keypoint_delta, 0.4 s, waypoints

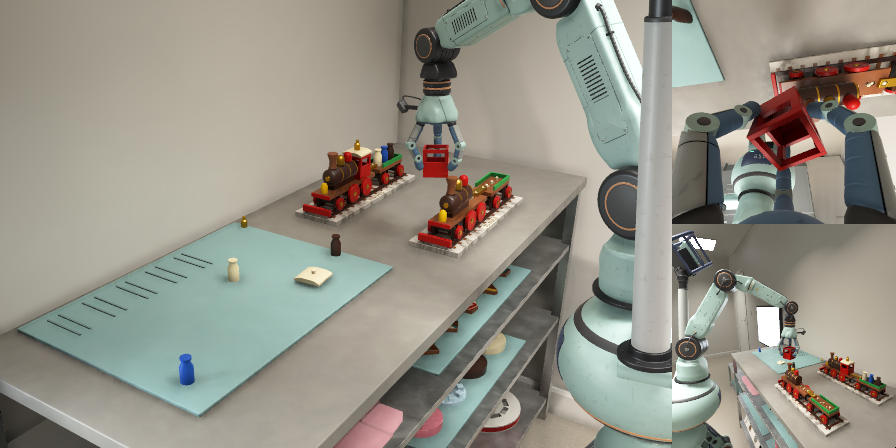R 225 482 1505, 5 100 -6, 94 -2 33, 60, tips 0 -39 146, 32 19 147, -33 18 147. Base. Camera 683, 0 39 92, 100 -1 0

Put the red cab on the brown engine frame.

R582483585502500534481502486t500505499i495497499m506495499 B500500500
